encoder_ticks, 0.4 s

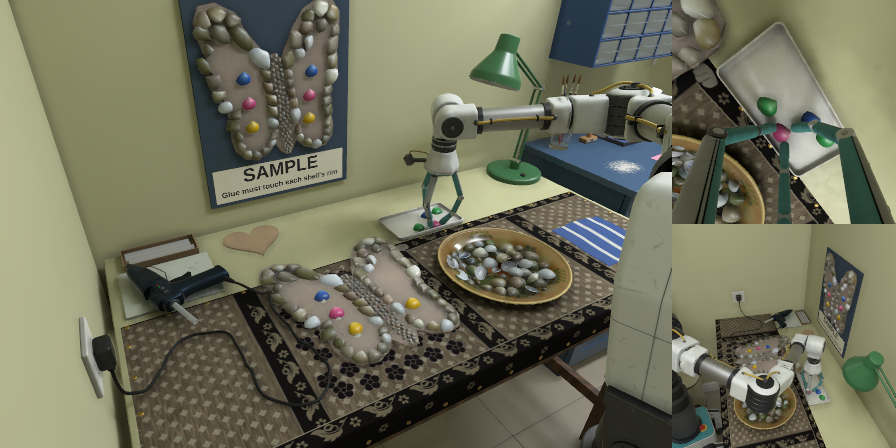R joints 81 59 -85 100 81 -84 120, 602 -361 16, 0 0 -100, 19 -98 0, 25, tips 0 -20 199, 16 9 199, -16 10 199. Torso joints 275. Base. Camera 2 546 645, 63 -58 -52, -68 -74 0
2968,2716,1078,3184,2966,1095,3415,25,0,-20,199,16,9,199,-16,10,199,275,0,0,2048

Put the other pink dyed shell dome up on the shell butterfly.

2956,2717,1095,3177,2961,1091,3633,24,0,-19,199,17,9,199,-16,9,199,275,0,0,2048
